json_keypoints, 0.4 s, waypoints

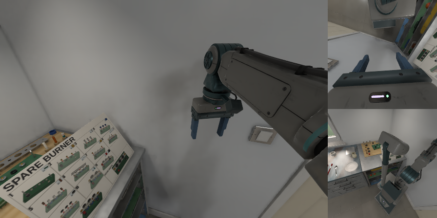R 305 -47 1241, 1 0 -100, 0 100 0, 80. Base. Camera 16 137 1503, 87 -13 -48, -14 -99 0
{"arm": {"points": [304.1, -46.9, 1361.3, 304.8, -97.1, 1241.4, 304.8, 2.9, 1241.2]}, "base": [0.0, 0.0, 0.000]}

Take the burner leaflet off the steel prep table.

{"arm": {"points": [303.0, -47.2, 1361.9, 303.0, -97.2, 1241.9, 303.0, 2.8, 1241.9]}, "base": [5.8, 0.0, 0.028]}
